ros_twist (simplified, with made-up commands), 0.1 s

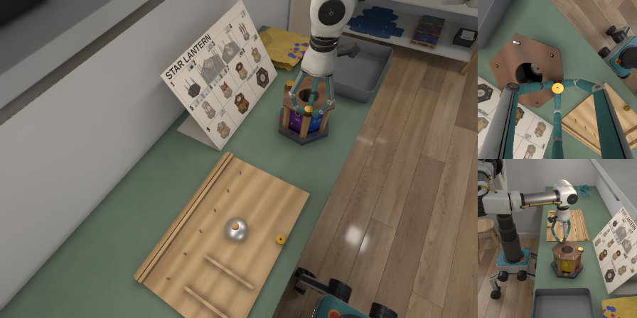R 433 -443 150, -1 0 -100, -19 98 0, 18, tips 0 -15 198, 14 8 199, -14 8 199. Base. Camera 312 67 706, 33 -41 -85, -86 -51 -8

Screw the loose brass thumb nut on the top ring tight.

twist: {linear: {x: 0.000, y: 0.000, z: 0.000}, angular: {x: 0.06, y: 0.04, z: -0.46}}
gripper: {position: 0.004}
thumb: {thumb_x: 0.000, thumb_y: 0.000, thumb_z: 0.000}
index: {index_x: 0.000, index_y: 0.000, index_z: 0.000}
middle: {middle_x: 0.000, middle_y: 0.000, middle_z: 0.000}
cmd_vel: {linear: {x: 0.000, y: 0.000}, angular: {z: 0.00}}
